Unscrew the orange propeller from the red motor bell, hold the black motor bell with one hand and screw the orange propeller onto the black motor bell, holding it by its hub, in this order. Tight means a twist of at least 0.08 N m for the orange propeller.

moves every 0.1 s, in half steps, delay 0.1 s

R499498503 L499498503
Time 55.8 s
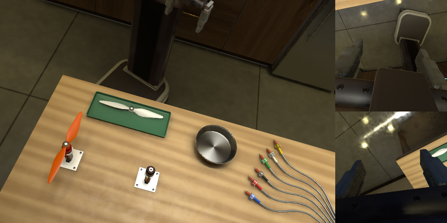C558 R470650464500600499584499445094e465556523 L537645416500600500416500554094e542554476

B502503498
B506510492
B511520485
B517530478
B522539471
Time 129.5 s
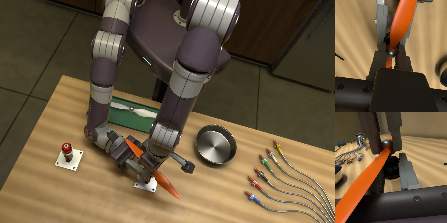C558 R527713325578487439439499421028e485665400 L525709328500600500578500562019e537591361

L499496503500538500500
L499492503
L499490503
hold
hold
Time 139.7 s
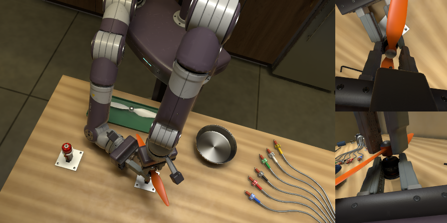C558 R527713325578487439438499421028e485665400 L525709328500600500594500534032e536591360

hold
hold
L501488502500482500500
L500478500500462500500
L501480502500432500500
L501490502500404500500
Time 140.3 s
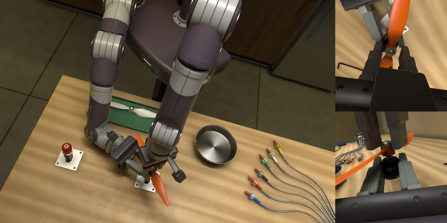C558 R527713325578487439439499421028e485665400 L525707328500600500586500551032e537590362

L499496503500392500500
L499498503500390500500
L499498503500388500500
L501498502500388500500
L502498503500388500500
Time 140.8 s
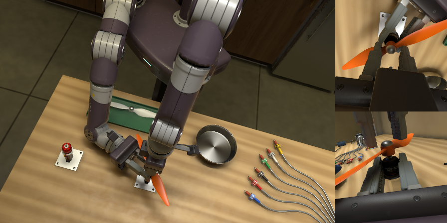C558 R527713325578487439439499421028e485665400 L525706328500600500501500600032e537590362

L502498503500390500500
L499498503500390500500
L499498503500388500500
L501498502501388502500
L501498502501390502500
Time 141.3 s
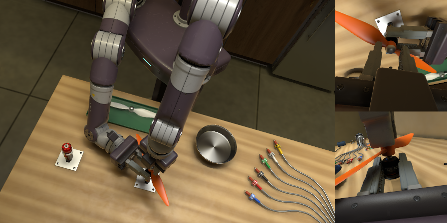C558 R527713325578487439439499421028e485665400 L525706328500600500414500551032e537590363

L499500503500390500500
L499502503500394500500
L501512502500418500500
L501518502500448500500
L499512503498476501500
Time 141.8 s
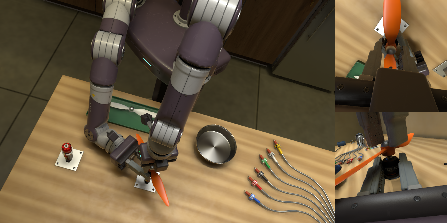C558 R527713325578487439438499421028e485665400 L525708328500600501406500465032e537591361

hold
L502498503500500500500
L501498502500500500468
hold
hold
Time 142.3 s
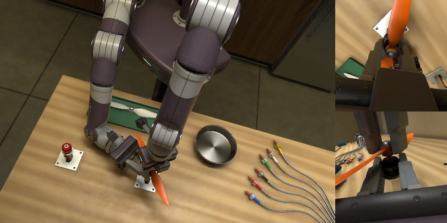C558 R527713325578487439438499421028e485665400 L525709328500600500409500459019e537591361

hold
L499498503500508500500
L499498503500546500500
L499498503500588500500
L499498503500608500500
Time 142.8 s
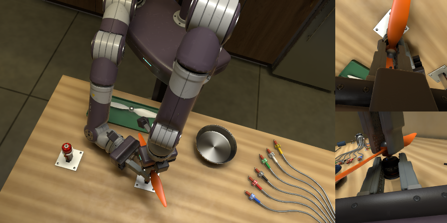C558 R527713325578487439438499421028e485665400 L525709328500600500402500482019e537591361

L499498503500610500500
L501498502498610501500
L501498502498612501500
L501498502499612498500
L501498502499610498500
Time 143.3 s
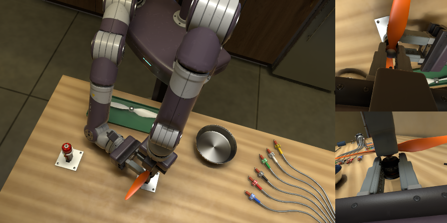C558 R527713325578487439439499421028e485665400 L525710328499600500435499576019e537592361

L499498503498610501500
L499498503498612501500
L501498502499612498500
L501498502499610498500
L501498502498610501500
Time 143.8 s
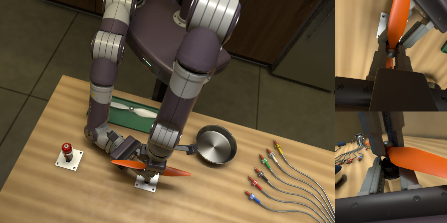C558 R527713325578487439438499421028e485665400 L525710328500600501533499595019e537592361

L501498502498608501500
L501498502498596501500
L501498502498578501513
L501498502498544501500
hold
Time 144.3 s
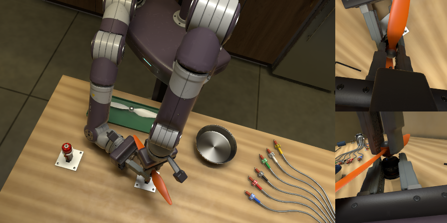C558 R527713325578487439439499421028e485665400 L525710328499600500593500537032e537592361

L499498503500502500500
L499498503500498500500
L499488503500484500500
L502478503500464500500
L502480503500432500500
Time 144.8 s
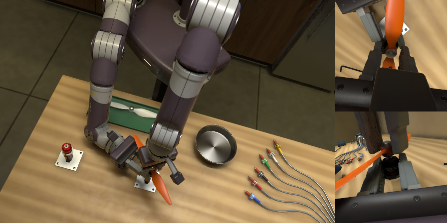C558 R527713325578487439439499421028e485665400 L525709328499600500592500540032e537591361

L501490502500402500500
L499496503500390500500
L499498503500390500500
L499498503502390499500
L501498502502388499500
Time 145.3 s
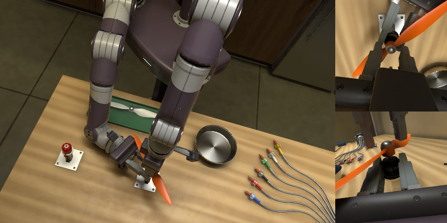C558 R527713325578487439439499421028e485665400 L525706328500600500521500598032e538590363

L501498502500388500500
L501498502500388500500
L499498503500390500500
L499498503500390500500
L499498503500390500500
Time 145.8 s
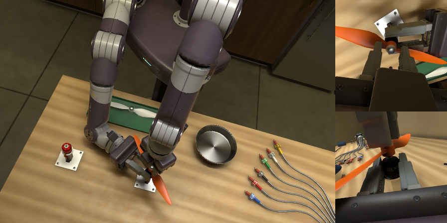C558 R527713325578487439439499421028e485665400 L525706328500600500433500574032e538590363

Re502502499 L501498502500388500500e499496494
L501500502498388501500
L502504503498394501500
L500512504501420502500
L499518503501448502500
